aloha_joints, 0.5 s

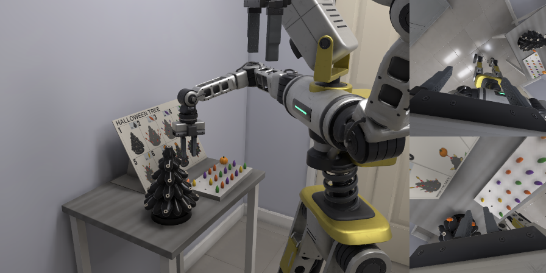R joints 94 86 -106 109 -90 76 -81, 361 -408 148, 1 7 -100, -97 -24 -3, 26. L joints -8 146 56 89 -28 113 -133, 280 195 591, 0 0 -100, 0 -100 0, 110. Torso joints 464. Base. Camera 480 864 669, -13 -93 -34, -99 14 0
[-0.144, 2.543, 0.973, 1.549, -0.491, 1.980, -2.323, 1.00, 1.634, 1.495, -1.844, 1.900, -1.570, 1.329, -1.415, 0.24, 0.464, 0.000, 0.000, 0.000]

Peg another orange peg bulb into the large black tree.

[-0.144, 2.542, 0.972, 1.549, -0.492, 1.979, -2.323, 1.00, 1.521, 1.507, -1.910, 2.250, -1.971, 1.430, -0.761, 0.24, 0.464, 0.000, 0.000, 0.000]
